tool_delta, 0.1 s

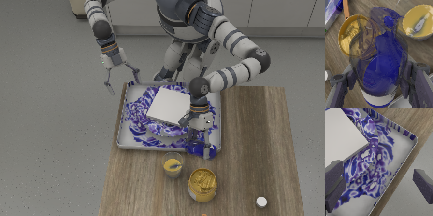R -199 1031 876, 29 82 -50, -86 0 -50, 100. L 68 1084 617, -1 82 -57, -65 43 63, 54. Camera 1194, -5 80 60, 100 6 0

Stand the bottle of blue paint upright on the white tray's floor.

R500500500500500500500 L494503493488515497496
